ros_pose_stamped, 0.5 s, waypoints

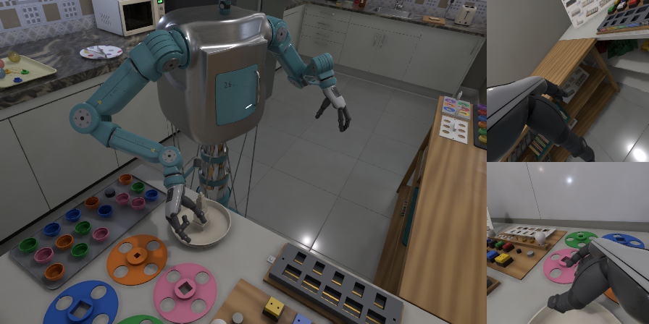R 371 -378 934, 69 25 -68, 34 -94 0, 43, tips 15 7 125, 16 86 125, 6 44 75. L 360 283 1053, 0 0 -100, -100 0 0, 96, tips 15 12 123, 21 -106 124, 4 -106 125. Base. Camera 842 -706 1632, -54 58 -61, 69 72 8
right_pose: {position: {x: 0.3715, y: -0.3778, z: 0.9341}, orientation: {x: -0.904, y: -0.155, z: -0.391, w: 0.069}}
right_gripper: {position: 0.0428}
right_thumb: {thumb_x: 0.0154, thumb_y: 0.0069, thumb_z: 0.1245}
right_index: {index_x: 0.0155, index_y: 0.0858, index_z: 0.1253}
right_middle: {middle_x: 0.0061, middle_y: 0.0436, middle_z: 0.0748}
left_pose: {position: {x: 0.3600, y: 0.2826, z: 1.0532}, orientation: {x: -0.707, y: 0.707, z: 0.000, w: 0.000}}
left_gripper: {position: 0.0960}
left_thumb: {thumb_x: 0.0151, thumb_y: 0.0120, thumb_z: 0.1231}
left_index: {index_x: 0.0212, index_y: -0.1057, index_z: 0.1242}
left_middle: {middle_x: 0.0041, middle_y: -0.1062, middle_z: 0.1253}
base: {forward: 0.0000, left: 0.0000, turn_left: 0.000}

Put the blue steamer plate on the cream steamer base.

right_pose: {position: {x: 0.3670, y: -0.4183, z: 0.9541}, orientation: {x: -0.904, y: -0.155, z: -0.392, w: 0.069}}
right_gripper: {position: 0.0425}
right_thumb: {thumb_x: 0.0154, thumb_y: 0.0073, thumb_z: 0.1238}
right_index: {index_x: 0.0156, index_y: 0.0860, index_z: 0.1253}
right_middle: {middle_x: 0.0061, middle_y: 0.0428, middle_z: 0.0743}
left_pose: {position: {x: 0.3600, y: 0.2828, z: 1.0530}, orientation: {x: -0.707, y: 0.707, z: 0.000, w: 0.000}}
base: {forward: 0.0001, left: 0.0001, turn_left: 0.000}
